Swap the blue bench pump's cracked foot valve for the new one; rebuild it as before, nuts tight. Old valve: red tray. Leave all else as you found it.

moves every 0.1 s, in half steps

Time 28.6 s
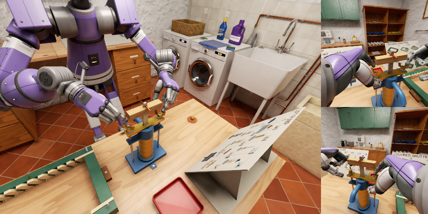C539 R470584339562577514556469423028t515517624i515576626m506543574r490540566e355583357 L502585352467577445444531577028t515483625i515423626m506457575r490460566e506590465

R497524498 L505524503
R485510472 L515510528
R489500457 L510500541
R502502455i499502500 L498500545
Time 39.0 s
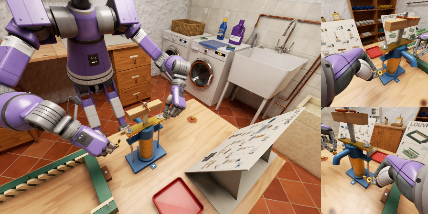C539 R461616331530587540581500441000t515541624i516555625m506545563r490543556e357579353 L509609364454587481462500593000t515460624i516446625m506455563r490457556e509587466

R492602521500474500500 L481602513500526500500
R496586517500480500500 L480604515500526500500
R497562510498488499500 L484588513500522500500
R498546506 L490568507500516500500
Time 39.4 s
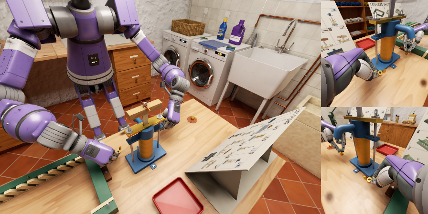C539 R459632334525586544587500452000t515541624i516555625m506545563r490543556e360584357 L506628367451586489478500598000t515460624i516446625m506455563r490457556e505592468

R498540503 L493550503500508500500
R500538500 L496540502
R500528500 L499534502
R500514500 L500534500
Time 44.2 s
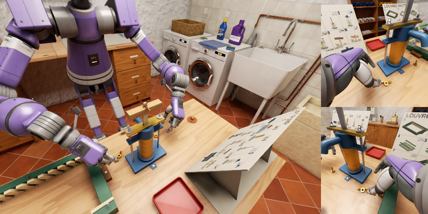C539 R458623328533587537575500434041t515509626i516586627m505545590r490540566e355582356 L512623367454587480460500592028t515483624i515424626m507457575r490460566e505592471

Rt501479497i506516498m500557535
Ri505511498m502545515
Rm502524502
hold
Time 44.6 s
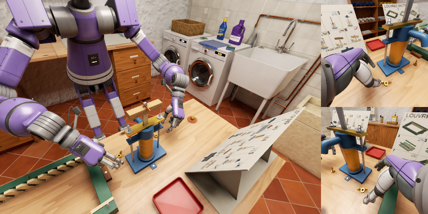C539 R458623328533587537575500434096t515489623i523605624m506603626r490540566e355582356 L512623367454587480460500592028t515483624i515424626m507457575r490460566e505592471

hold
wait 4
Lt500504501i500494501m499500506r500501502
Lt500514501i502484501m498494525r500501518
Lt500523500i505477500m498469544r498485543
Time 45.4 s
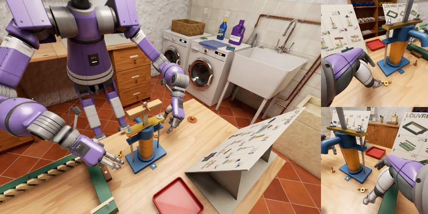C539 R458623328533587537575500434096t515488623i523606624m507606626r490540566e355582356 L512624367454587480460500592038t514489625i516416627m507456585r490462572e505592471

Lt501523498i505480498m495445541r497453551
Li504488498m497451523r497436533
Lt500507498i502495498m502469504r500456510
Lm502486499r501477499
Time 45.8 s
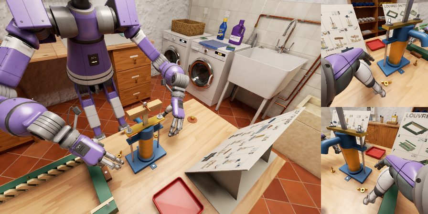C539 R458623328533587537575500434096t515488623i523606624m507606626r490540566e355582356 L512624367454587480460500592096t515511623i521396624m502400626r487402623e505592471

Lr500491499
Li500499500
hold
hold
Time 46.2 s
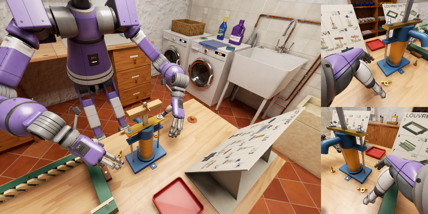C539 R458623328533587537575500434096t515488623i523606624m507606626r490540566e355582356 L512623367454587480460500592096t515512623i521394624m504394625r487394622e505592471

hold
hold
hold
R503478495510504490500t500511502i500493501m500495500 L487490511495510477500t500490501i500509501m500505500r500504500
R504454491518506481500t500517502i500487501m500490500 L473482520488518452500i500514501m500510500r500510500
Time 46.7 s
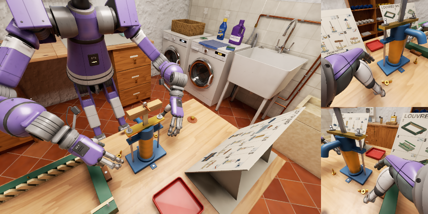C539 R458620327538583540574499433093t515494624i523600625m507603626r490540566e354582356 L510622368463591480464506593093t515507624i521400625m504397625r487396622e505591472

R505438486523508475500t500517501i501487500m500489499 L466476527484522440500t500491501i500507501m500512500r500511500
R505436486524510473500t499512500i501489500m500489500 L466478527483522441500t500493500i500505500m500505500r500509499
R506436485525510471500t499512500i500488500m500488500 L465478524483524441500m500505500r500504500
R508436486525510471500t500514500i500487500m500488500 L465482524485524442500t500495501i500502500m500501500r500502500
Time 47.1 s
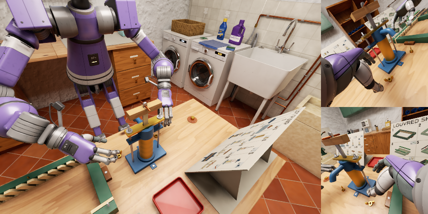C539 R460606325555567550569497428058t515513624i524583625m507588625r490540566e353581356 L505618373500596471488529595076t515498624i521408625m504406625r487407622e504591483

R506436487527510473500t500512500i500488500m500488500 L465484522486522441500t500491501i500505500m500504500r500501500
R506436487526510474500t500509500i500488500m500488500 L464486519485522442500t500501500i500501500m500502500
R508436489525508471500t500502500i500495500m500488500 L461488514483522441500
R510438490525508471500t500502500i500496500m500495500 L460492511484522440500i500498500
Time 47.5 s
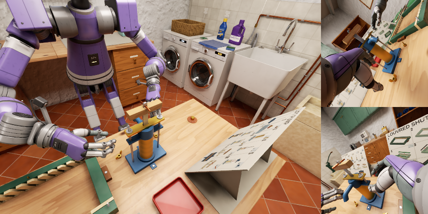C539 R462592323569544557564498423035t515522625i524571625m507572625r490540566e353582357 L498615377533584458517539591073t515497624i521410625m504408625r487408622e499593491

R513448495525510471500t500502500i500498500m500495500 L455496505484522440500
R520454499524510473500t500503499i500497499m500499499 L451498500484522440500
R543464518518506481500t500501500i500499500m500498500 L449502493483522441500
R565474536511504488500 L446506486484524440500
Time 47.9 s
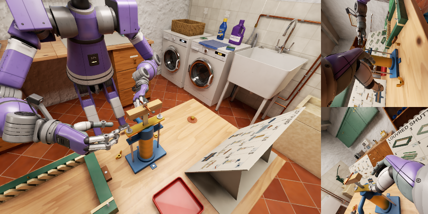C539 R467583323578525558560500420030t515525624i524569625m507570625r490540566e356586359 L490613376554563444544536582075t515498624i521409625m504408625r487408622e491598495

R576488549e535506496 L447508482484522440500
R572500551 L446510479484522440500
R561504546 L443512479484522440500
R549502538 L446510479485522442500
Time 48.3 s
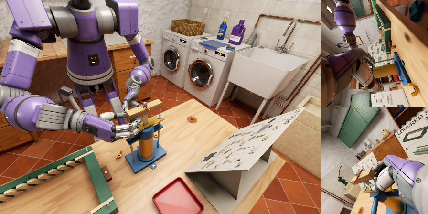C539 R483582334579522557559500419030t515524624i524569625m507570625r490540566e364587359 L478614371564525427571518569075t515498624i521409625m504408625r487408622e480603495

R546502532 L449510478485522442500
R539500528 L458508480485520448500
R524500517 L472506488492514467500
L488504496496506488500
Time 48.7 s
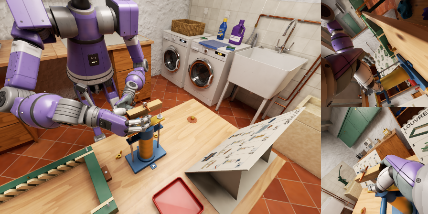C539 R489582339579523557559500419030t515524624i524569625m507570625r490540566e369588359 L470615367559500419581500559075t515498624i521409625m504408625r487408622e470607494

hold
hold
R500502500
hold
Rt500505500i500495500m500495500
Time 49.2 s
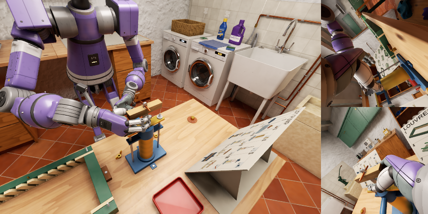C539 R489582339579523557559500419030t515524624i524569625m507570625r490540566e369589359 L470615367559500419581500559075t515498624i521409625m504408625r487408622e470607494

hold
Rt500505500i500495500m500495500
Rt500505500i500495500m500495500
Rt500504500i500495500m500495500
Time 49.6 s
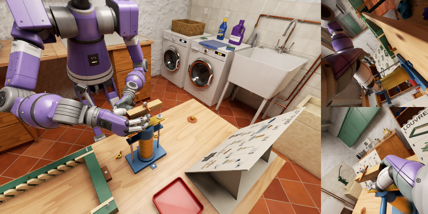C539 R489582339579523557559500419018t515530625i524563626m507563625r490540566e369589359 L470615367559500419581500559075t515498624i521409625m504408625r487408622e470607494

Rt500505500i500494500m500495500
Rt500505500i500494500m500495500
Rt500505500i500494500m500495500
Rt500505500i500494500m500495500
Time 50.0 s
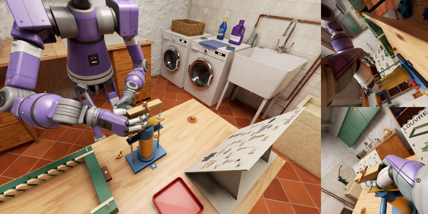C539 R489582339579523557559500419006t515536625i524556626m507557626r490540566e369589359 L470615367559500419581500559075t515498624i521409625m504408625r487408622e470607494

Rt500501500i500494500m500494500
Rt501509497i498494498m499496498
Rt503526489i496486494m499490494r500500498
Rt505540478i495480489m498484489r500500497
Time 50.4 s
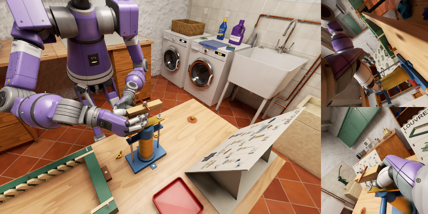C539 R489582339579523557559500419002t515536625i524553626m506553625r490540566e369589359 L470615367559500419581500559075t515498624i521409625m504408625r487408622e470607494

Rt505540477i495481490r500500497
Rt505535481i497483491m498486491r500500497
R500484500t504530485i497485493m498488493r500500497
R501458498t504533483i497483492m498485492r500500497
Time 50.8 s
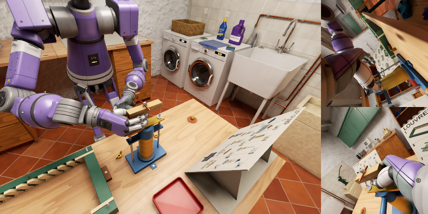C539 R489582339579523557559500419000t514539624i520554625m507554625r490540561e369588359 L470615367559500419581500559075t515498624i521409625m504408625r487408622e470607494

R502436497t505531485m498485492r500501497
R502424497t507534481i499481490m499483490r500501497
R501432498503502502500t508538478i499478489m499482489 L500500500
R500440497507504505500t507540476m497481488r500501498
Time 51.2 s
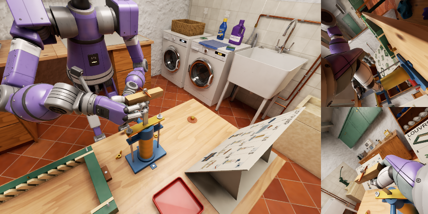C539 R490568338579523557558501419000t515539624i524553625m506554625r490541558e371584355 L470615367559500419581500559075t515498624i521409625m504408625r487408622e470607494

R500456497513506509500i494480490
R500462500521510512500r500501499
R499468502522512513500
R499458502519512511500
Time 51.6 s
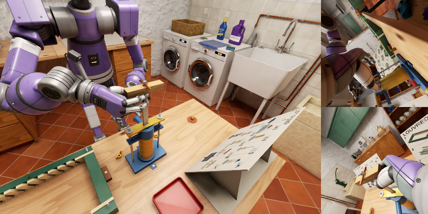C539 R490563338580523556554515417000t512539624i524552625m506554625r490542556e373581353 L470615367559500419581500559075t515498624i521409625m504408625r487408622e470607494

R499452502514508508500t511540476i495483491r500501499
R499452502
R497446500i495483491m498478486
R497446500
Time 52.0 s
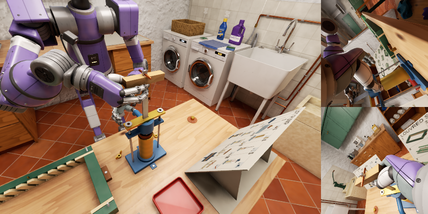C539 R490553338582522554549524416000t510540623i524551625m506555625r490543555e376577350 L470615367559500419581500559075t515498624i521409625m504408625r487408622e470607494

R496458502e504478488
Rt514539476e500486493
hold
hold
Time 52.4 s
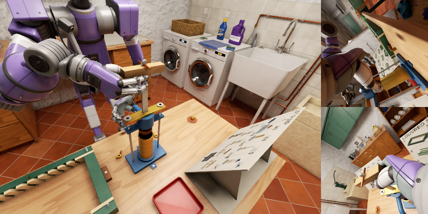C539 R489548338582522554549524416000t510540623i524551625m507555625r490543555e377574349 L470615367559500419581500559075t515498624i521409625m504408625r487408622e470607494

hold
hold
R499490502 L514500480
R500486500t515539476m498477486 L530502458
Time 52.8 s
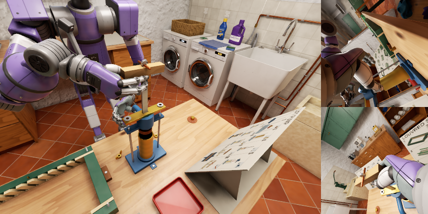C539 R489548338582522554549524416000t510540623i524551625m507555625r490543555e377574349 L472615364559500419581500559075t515498624i521409625m504408625r487408622e471607492

L546504439
R498492499 L550506430
L546504435
Rt516540476 L538502446
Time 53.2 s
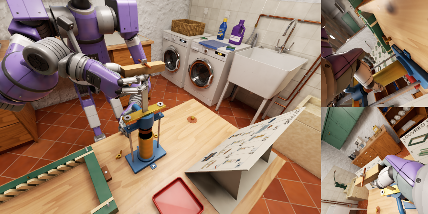C539 R490547338582522554549524416000t510540623i524551625m505555625r490543555e377574348 L482616351559500419581500559075t515498624i521409625m504408625r487408622e477607479

L534502456
L529500459
L528500461
R499496502502500501500t517540475i495482491m499477485 L526500467
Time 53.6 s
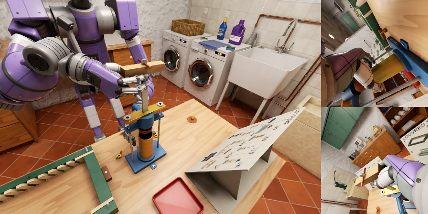C539 R490547338582522554549524416000t511539623i524551625m505556625r490543555e377574348 L488616342559500419581500559075t515498624i521409625m504408625r487408622e481607470

L517500480
L505500493
hold
hold
R497492500t518540475m498476485
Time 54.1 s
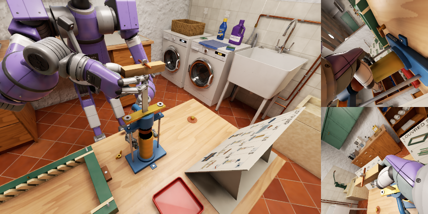C539 R490547338581522554549524416000t511540623i523551625m506556625r490543555e377574348 L490616340559500419581500559075t515498624i521409625m504408625r487408622e482606467

hold
R496490502 L499498502
hold
hold
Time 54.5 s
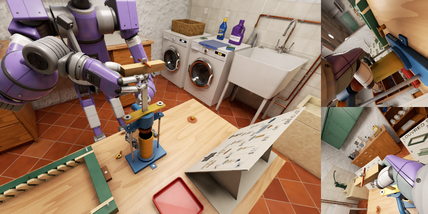C539 R489547338582522554549524416000t511539623i523551625m507555625r490543555e377574348 L490616340559500419581500559075t515498624i521409625m504408625r487408622e482606467

Rt519540474m498476484
hold
Lt500497500i500502500m500503500r500503500
Lt500491500i500508500m500508500r500508500
Lt500487500i500512500m500512500r500512500
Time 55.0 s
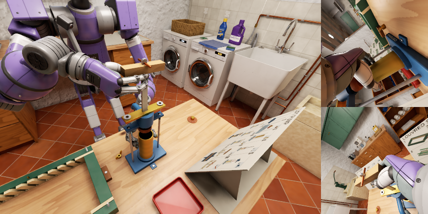C539 R489547338582522554549524416000t511539623i523551625m506556625r490543555e377574348 L490616340559500419581500559063t515492624i521414626m504414625r487414622e482606467

Lt500489500i500511500m500511500r500511500
Lt500495500i500502500m500501500r500505500
Lt501489499i500504499m500501499r500501500
L500498503t501481498i500507499m500503499r500502500
Lt501481497i499509499
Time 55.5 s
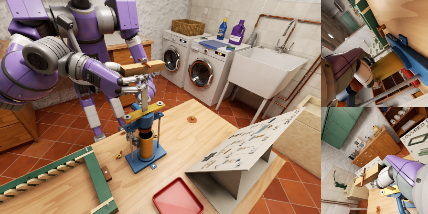C539 R489547338582522554549524416000t511540623i523551625m506556625r490543555e377574348 L490616340559500419581500559054t515487624i521419625m504418625r487418622e482606467

Lt501479497i499512499m501508499
hold
Li500513499
Li500512499
Lm500507499
L499496502
L499482502
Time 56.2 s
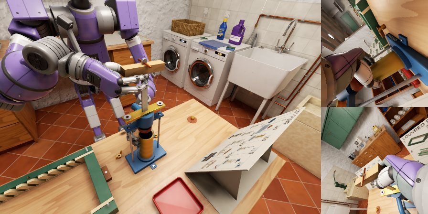C539 R489547338582522554549524416000t511540623i523551625m506556625r490543555e377574348 L490616340559500419581500559053t515486624i521419625m504419625r487418622e483606467

Ri495481490m499475483 L497468505
L488464514
L476472530t498479497r501503499
R496494502 L458484556
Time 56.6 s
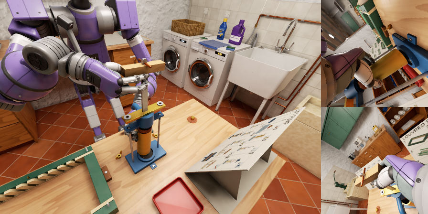C539 R490547338581522554549524416000t512539623i524551625m506555625r490543555e377574348 L487610345559501419581500559052t518486625i522419625m504419625r488420621e488603470

L442492574
L424498569t496479497
L412502548e446520538
L400506513e433526504
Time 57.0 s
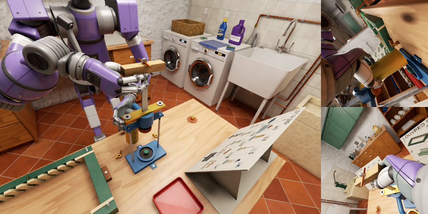C539 R489547338581522554549524416000t512539623i524551625m506555625r490543555e377574348 L471611357559500419581500559052t517487625i522419626m504419625r488420621e481606482

L396512485e423528477
L403514470e418526466
L417518475t495479496e422520472
L446522486e436512486
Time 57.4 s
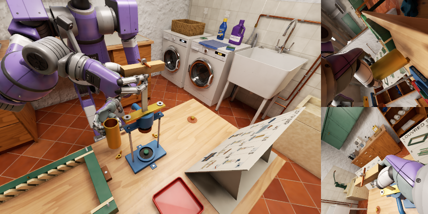C539 R489547338582522554549524416000t512539623i524551625m506555625r490543555e377574348 L453615351559500419581500559052t517486625i522419626m504419625r488420621e465611477

L473524493e445506498
L490530497e442504505
L496530502e438502508
L498520503e457500506
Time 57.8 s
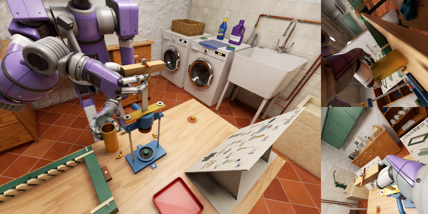C539 R489547338581522554549524416000t512539623i524551625m506555625r490543555e377574348 L451621351559500419581500559052t516487625i522419626m504419625r488419621e452612477

L499506502e484498501
Le501500498
hold
hold
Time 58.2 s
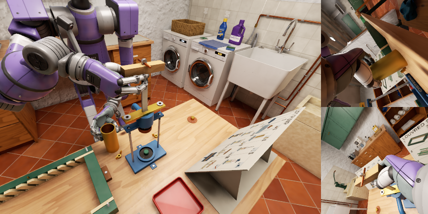C539 R489547338581522554549524416000t512539623i524551625m506555625r490543555e377574348 L451621351559500419581500559052t515486624i521419626m504419625r488419621e449612477

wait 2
Ri494480489m499475482 L500500503t498484498i500509499m500505499r500502500
Lt499495500i500503500m500502500r500501500
Lt500501500i500499500m500499500r500499500
Lt500501500i500499500m500499500r500499500
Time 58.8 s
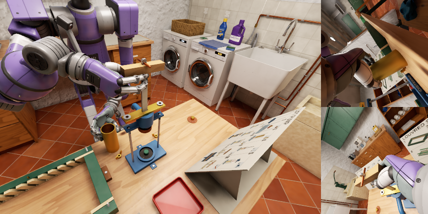C539 R489547338582522554549524416000t512539623i523551625m506555625r490543555e377574348 L451621351559500419581500559056t515488625i522418626m504417626r488417621e449612478

Lt500501500i500498500m500498500r500498500
Lt500502500i500498500m500498500r500497500
Lt500506500i500495500m500495500r500495500
Lt500507500i500494500m500494500r500494500
Lm500496500
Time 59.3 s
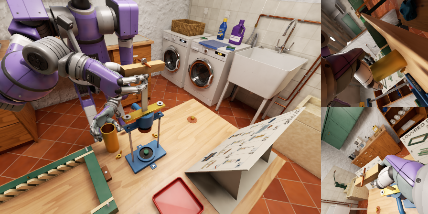C539 R489547338582522554549524416000t512539623i523551625m506555625r490543555e377574348 L451621351559500419581500559068t515495625i522412626m504411626r488411621e449612478

Li499498500
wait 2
Le504500498
Le514500498
Le531500495
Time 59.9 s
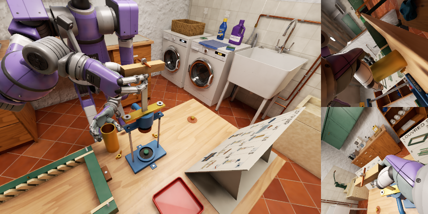C539 R489547338582522554549524416000t511539623i523551625m506555625r490543555e377574348 L451621351559500419581500559070t515496625i521410626m504411626r488410621e451612477

Le545500492
L497500505e549498493
L488498516e538496505
L476496530e515496520
